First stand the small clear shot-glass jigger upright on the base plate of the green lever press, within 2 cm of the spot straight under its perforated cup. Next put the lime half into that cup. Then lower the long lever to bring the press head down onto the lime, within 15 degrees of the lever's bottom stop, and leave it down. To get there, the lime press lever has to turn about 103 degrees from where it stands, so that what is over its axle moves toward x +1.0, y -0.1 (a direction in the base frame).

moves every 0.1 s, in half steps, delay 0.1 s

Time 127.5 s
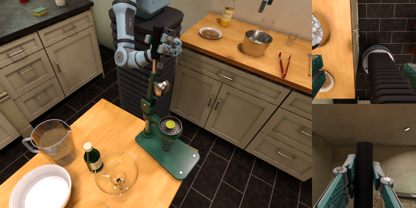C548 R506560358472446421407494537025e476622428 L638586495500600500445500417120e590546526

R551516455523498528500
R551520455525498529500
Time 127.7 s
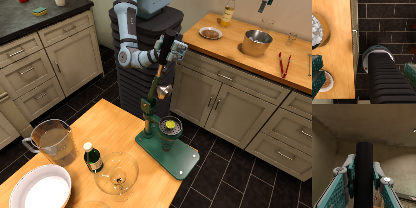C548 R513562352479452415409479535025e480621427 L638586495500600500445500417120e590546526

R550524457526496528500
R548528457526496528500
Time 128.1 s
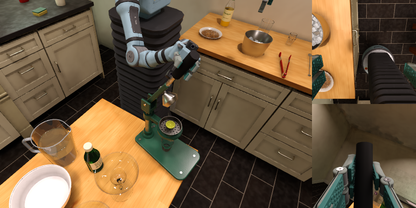C548 R524568342487464408416455529025e488618426 L638586495500600500445500417120e590546526

R541540461524498527500
R539544464524498527500
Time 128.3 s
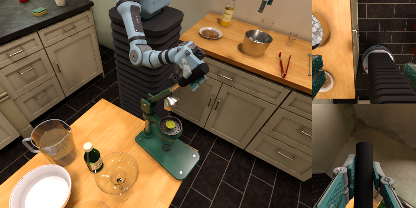C548 R529572338490471405421444525025e492616426 L638586495500600500445500417120e590546526

R537550465526498528500
R536552467526498528500
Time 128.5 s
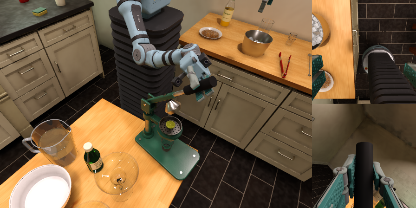C548 R534577334493478403427435520025e496615426 L638586495500600500445500417120e590546526

R532556470526498528500
R528556472524498527500
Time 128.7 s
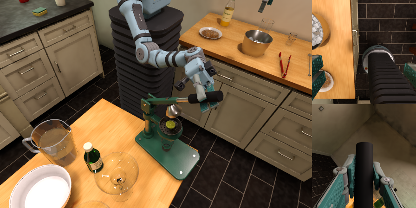C548 R538584330495487401434426514025e499613426 L638586495500600500445500417120e590546526

R525558475526498528500
R523562478527498526500
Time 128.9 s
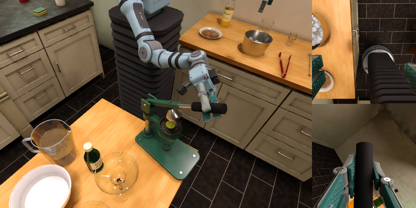C548 R541590328495495400442419507025e502611426 L638586495500600500445500417120e590546526

R518562480525498525500
R516560483525498525500
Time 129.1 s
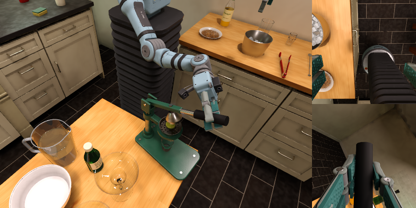C548 R544597325496503400450413500025e505608425 L638586495500600500445500417120e590546526

R511554488522498523500
R507546490519498519500
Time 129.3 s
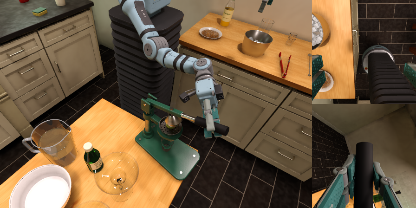C548 R546604324495510401458410493025e507606425 L638586495500600500445500417120e590546526

R504538493517498516500
R501528494514500512500
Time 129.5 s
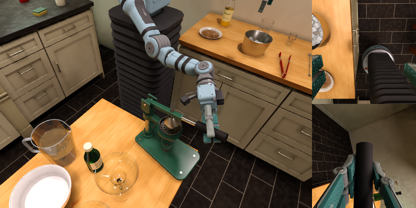C548 R547609323495516401464408487025e509604425 L638586495500600500445500417120e590546526

R500522496510500510500
R499516497509500509539
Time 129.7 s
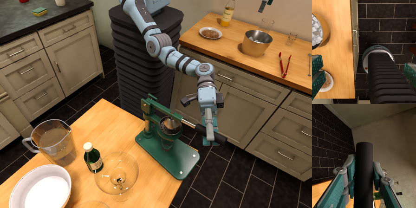C548 R547612323494519402467407484025e510602424 L638586495500600500445500417120e590546527

R499506497
R499500497502498501500
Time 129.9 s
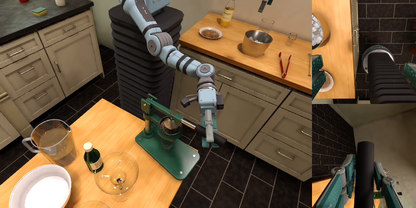C548 R547613323493521402470406482036e511601424 L638586495500600500445500417120e590546526

hold
hold
